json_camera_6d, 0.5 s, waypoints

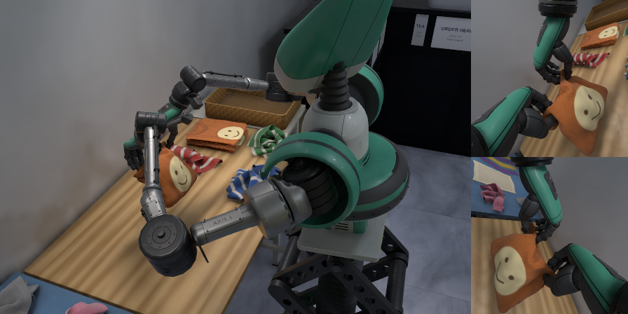R -205 -26 1382, 3 83 55, -95 20 -25, 5, tips 17 42 122, 20 63 125, 5 61 125, -12 57 122, -28 58 109. L -235 30 1295, 2 84 55, 51 46 -72, 3, tips 19 -43 121, 24 -62 126, 4 -60 125, -13 -55 122, -27 -56 109. Base. Camera 978, -3 -84 -55
{"right": {"position": [-0.205, -0.026, 1.382], "rotation": [0.325, 0.512, -0.795, -0.945, 0.204, -0.255], "gripper": 0.005, "thumb": [0.017, 0.042, 0.122], "index": [0.020, 0.063, 0.125], "middle": [0.005, 0.061, 0.125], "ring": [-0.012, 0.057, 0.122], "little": [-0.028, 0.058, 0.109]}, "left": {"position": [-0.235, 0.030, 1.295], "rotation": [0.857, -0.300, 0.418, 0.514, 0.461, -0.724], "gripper": 0.003, "thumb": [0.019, -0.043, 0.121], "index": [0.024, -0.062, 0.126], "middle": [0.004, -0.060, 0.125], "ring": [-0.013, -0.055, 0.122], "little": [-0.027, -0.056, 0.109]}, "base": [0.000, 0.000, 0.000]}

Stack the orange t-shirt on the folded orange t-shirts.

{"right": {"position": [-0.205, -0.026, 1.383], "rotation": [0.319, 0.512, -0.797, -0.947, 0.199, -0.251], "gripper": 0.000, "thumb": [0.019, 0.069, 0.108], "index": [0.020, 0.042, 0.117], "middle": [0.005, 0.052, 0.121], "ring": [-0.012, 0.056, 0.121], "little": [-0.028, 0.058, 0.109]}, "left": {"position": [-0.234, 0.029, 1.296], "rotation": [0.861, -0.302, 0.409, 0.507, 0.463, -0.727], "gripper": 0.000, "thumb": [0.020, -0.070, 0.107], "index": [0.020, -0.041, 0.117], "middle": [0.005, -0.051, 0.121], "ring": [-0.012, -0.054, 0.121], "little": [-0.027, -0.057, 0.109]}, "base": [-0.004, -0.114, 0.000]}
